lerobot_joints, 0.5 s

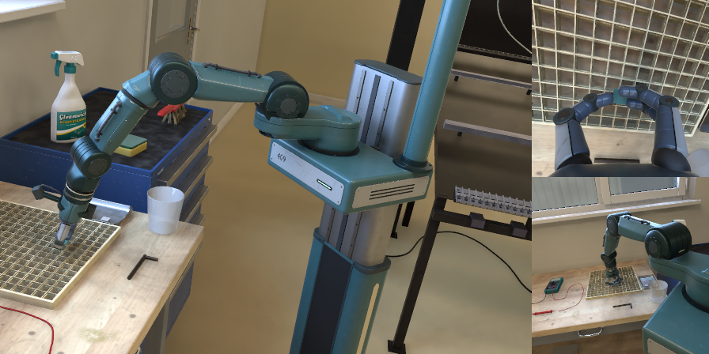R joints 13 5 75 73 -26 20 128, 604 -200 39, 17 -22 -96, -53 -84 9, 10, tips 0 -15 108, 10 4 108, -10 13 110. Torso joints 889. Camera 983 936 738, -58 -72 -38, -81 57 15
{"j1.pos": 12.9, "j2.pos": 5.2, "j3.pos": 75.5, "j4.pos": 72.7, "j5.pos": -26.3, "j6.pos": 20.0, "j7.pos": 127.6, "grip.pos": 9, "thumb_x.pos": 0.0, "thumb_y.pos": -15.4, "thumb_z.pos": 108.4, "index_x.pos": 9.7, "index_y.pos": 4.5, "index_z.pos": 108.2, "middle_x.pos": -9.7, "middle_y.pos": 13.2, "middle_z.pos": 110.1, "t1.pos": 889.1}

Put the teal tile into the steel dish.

{"j1.pos": 14.5, "j2.pos": 7.9, "j3.pos": 73.1, "j4.pos": 78.9, "j5.pos": -29.5, "j6.pos": 15.6, "j7.pos": 126.9, "grip.pos": 0, "thumb_x.pos": 0.0, "thumb_y.pos": -12.2, "thumb_z.pos": 106.8, "index_x.pos": 9.7, "index_y.pos": 4.6, "index_z.pos": 108.2, "middle_x.pos": -9.7, "middle_y.pos": 8.1, "middle_z.pos": 107.9, "t1.pos": 889.1}
